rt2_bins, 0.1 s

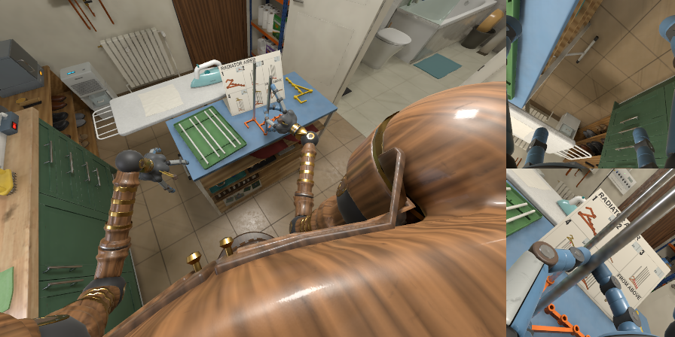R 711 -397 204, 95 32 0, 32 -95 0, 7, tips 0 -13 177, 145 0 158, 0 13 177, -145 0 157. L 640 210 100, 38 -7 -92, -92 2 -38, 195, tips 0 110 179, 110 0 179, 0 -110 179, -110 0 179. Base. Camera 94 -27 854, 43 -20 -88, -42 -91 0

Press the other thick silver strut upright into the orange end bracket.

0 128 128 127 128 128 128 255 128 128 128 128 128 128 128 128 128 128 128 128 128 128 128 128 128 128 0 128 128 128 128 128 128 128 128 128 128 128 128 128 128 128
